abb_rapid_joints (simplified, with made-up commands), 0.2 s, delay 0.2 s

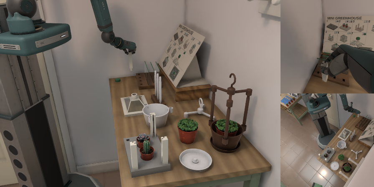R joints -67 61 108 -42 55, 263 566 206, -28 59 -75, 90 44 1, 8, tips 16 31 124, 16 61 125, 7 45 63. Torso joints 916. Base. Camera 940 -798 652, -37 82 -43, 92 39 -5
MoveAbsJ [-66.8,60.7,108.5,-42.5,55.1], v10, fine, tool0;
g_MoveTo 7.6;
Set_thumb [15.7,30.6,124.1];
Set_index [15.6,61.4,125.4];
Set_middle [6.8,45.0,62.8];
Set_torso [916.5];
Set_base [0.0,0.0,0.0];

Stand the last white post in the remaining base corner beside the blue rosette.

MoveAbsJ [-58.3,57.5,120.5,-51.6,56.1], v300, fine, tool0;
g_MoveTo 0.0;
Set_thumb [16.4,36.4,122.8];
Set_index [16.5,55.8,124.0];
Set_middle [6.8,45.0,63.8];
